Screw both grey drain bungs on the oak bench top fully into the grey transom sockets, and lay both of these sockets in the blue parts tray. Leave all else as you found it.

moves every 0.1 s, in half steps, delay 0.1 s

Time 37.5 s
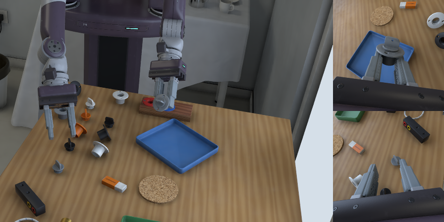C533 R452691492523565428404502471044e431615594 L517682526498567426412534533027e517587611

L512510475527482508500
L512518479532488507500
R501496503 L510530485532490507500
L506532492526486510500
L502528501521482517500
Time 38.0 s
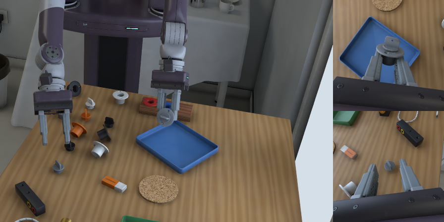C533 R451693489521564426404500473044e430619591 L520689519501586450405516525027e518596604

L499526506516480521500
L497522505512480521500
L498512504507486512500
hold
hold
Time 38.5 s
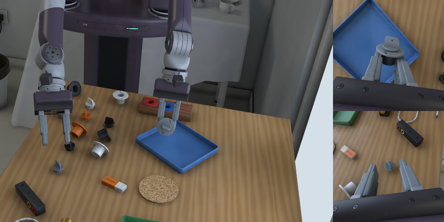C533 R451693489521564426404500473044e430619591 L520694520495591459401500512027e519601601

hold
hold
R500498504
L501498503
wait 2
L498518499
L495536497
L494542499499500502500
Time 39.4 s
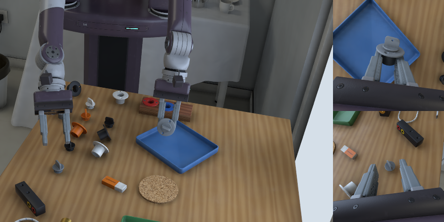C533 R451692489521564426404500473044e431619591 L520695520495591459401500512027e519602600

L497536501
L499528502
L499518502
L500510504
hold
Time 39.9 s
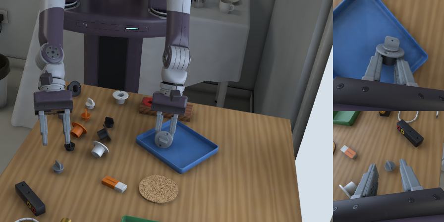C533 R451693489521564426404500473044e431619591 L519705519495591458401500512027e519608597

hold
L500504504503500499511
hold
hold
hold
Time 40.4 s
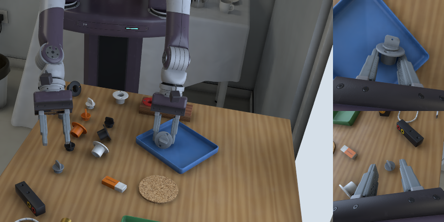C533 R451693489521564426404500473044e430619591 L519705519495591459401500512038e519608597

hold
hold
R504518491502496501497 L500476513
R508538479504492502500 L504450524
R508544475504492502500 L504438529
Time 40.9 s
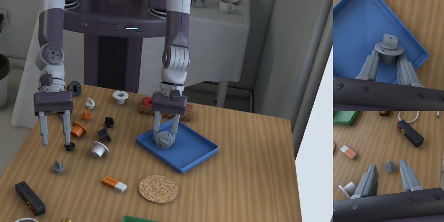C533 R451694488522565427404500472041e431621590 L519703520495591459401500512038e519606598

R507540477502494501500 L503436530
R507532481500496500500 L504442529
R505522485 L504452524
R503512493 L502472514
hold
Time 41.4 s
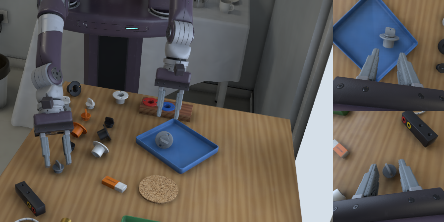C533 R453705481525567430406500467041e431639585 L520687528495591458401500512038e520592607

hold
hold
R498498504500500500460
hold
hold
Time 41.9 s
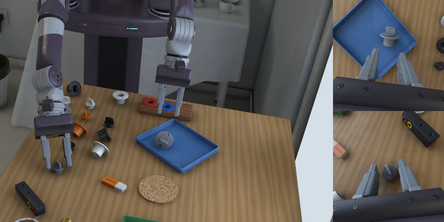C533 R453706481525567430406500467028e431639585 L520687528495591459401500512038e520592607

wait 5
R498496504
hold
hold
hold
R499464506501498503500
R499434511503494504500
R494432531510486507500
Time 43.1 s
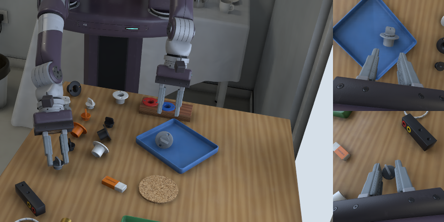C533 R453700481525567430406499466028e431637585 L520687528495591459401500512038e520592607

R487444549517476510500
R484462570520470510500
R478484587520466510500
R475496599517464506500
R476500606515464501500
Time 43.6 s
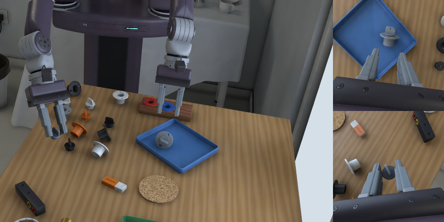C533 R449690498534578448418498443028e426615589 L520687528495591459401500512038e520592607

R475502608512464497500
R474502610507464495500
R473502611501466489500
R474500610497470488500
R475498603493476488500
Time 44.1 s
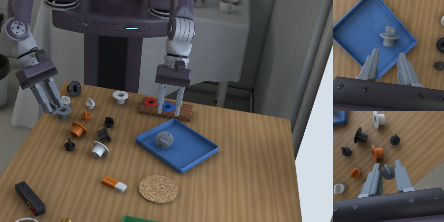C533 R442690527552578465440504420028e416599598 L520687528495591459401500512038e520592607

R475498594489482486500
R480498579486486487500
R484500561486490491500e474486512 Le500502500
R492500536493496497500
R498500513
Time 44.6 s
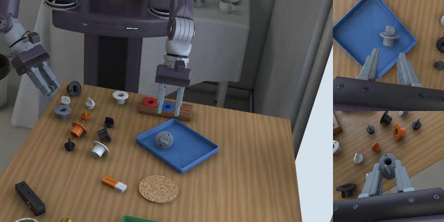C533 R436690548564568464451500413028e407592605 L520687528495591459401500512038e520592607

hold
hold
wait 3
R502500501
hold
hold
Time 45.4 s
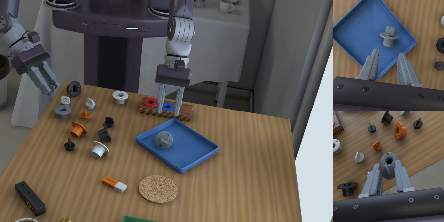C533 R436690548564568464451500413028e407592605 L520687528495591459401500512038e520592607

hold
R522504491
R543512479499500497500
R547520476
R538524481
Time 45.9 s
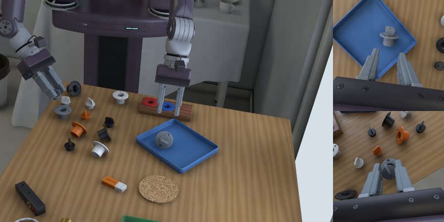C533 R442692545565567464451501413028e410594603 L520687528495591459401500512038e520592607

R522524491498500499500
R508526497
R500520500
R499512502
R499506502
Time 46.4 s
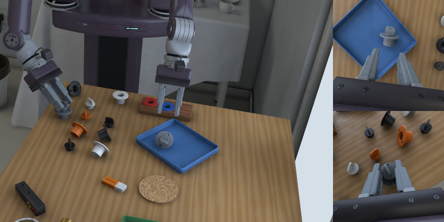C533 R447699542565567464451500413028e412600598 L520687528495591459401500512038e520592607

R501506503500500500513
hold
hold
hold
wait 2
R498498504505500509500
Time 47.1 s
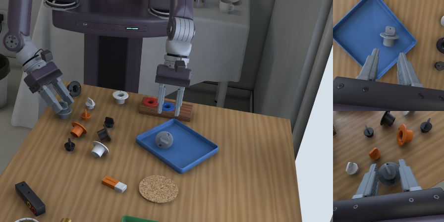C533 R447700542565566464451500413041e412601598 L520687528495591459401500512038e520592607

R497494505509500518500
R497494505513500524500
R498496504517500530500
R498500504517500530500
R496500503517500530500
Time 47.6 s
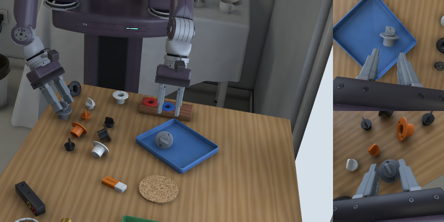C533 R446700543553580471451501413041e417596600 L520687528495591459401500512038e520592607

R498500504518500531500
R498500504518500533500
R498498504516502532500
R498496504516502532500
R498494504518500533500
